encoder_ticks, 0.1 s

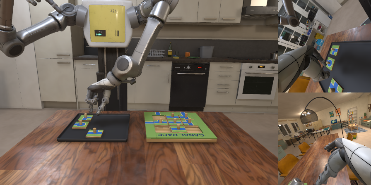R joints 39 44 3 120 -119 80 -112, 594 -151 493, 22 75 -62, 98 -18 12, 104, tips 9 -10 133, 25 112 135, 7 113 135, -11 113 131. L joints 91 28 -137 91 53 23 -6, 594 -10 79, 29 -25 -92, 53 85 -6, 10, tips 16 -32 134, 17 -69 136, 7 -47 80, -11 -43 71. Torso joints 797. Camera 1333 139 351, -97 5 -25, 5 100 1
2493,2551,2081,3411,688,2961,776,104,9,-10,133,25,112,135,7,113,135,-11,113,131,3086,2371,487,3088,2646,2312,1976,10,16,-32,134,17,-69,136,7,-47,80,-11,-43,71,797

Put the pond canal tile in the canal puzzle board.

2497,2549,2083,3410,689,2965,776,104,9,-10,133,25,112,135,7,113,135,-11,113,131,3081,2288,466,2982,2510,2397,2081,10,16,-32,134,16,-69,136,7,-47,80,-11,-43,71,794
